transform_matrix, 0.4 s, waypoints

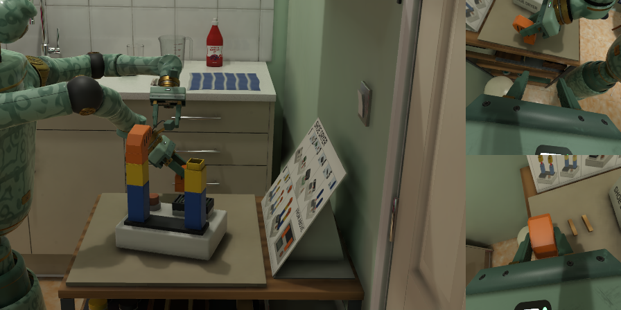R 596 113 91, 76 4 -65, 5 -100 0, 40. L 496 307 174, 6 -71 -70, -100 -9 0, 57. Base. Camera 881 -1621 794, -8 93 -35, 99 10 2
right matrix: 0.646 0.048 0.762 0.596 0.030 -0.999 0.038 0.113 0.763 -0.001 -0.647 0.091; gripper: 0.040
left matrix: 0.064 -0.996 0.063 0.496 -0.702 -0.090 -0.707 0.307 0.709 0.002 -0.705 0.174; gripper: 0.057
base: 0.000 0.000 0.000

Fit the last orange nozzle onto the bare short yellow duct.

right matrix: 0.582 0.433 0.688 0.595 0.283 -0.901 0.328 0.118 0.763 0.003 -0.647 0.245; gripper: 0.030
left matrix: 0.064 -0.996 0.063 0.496 -0.702 -0.090 -0.706 0.307 0.709 0.001 -0.705 0.174
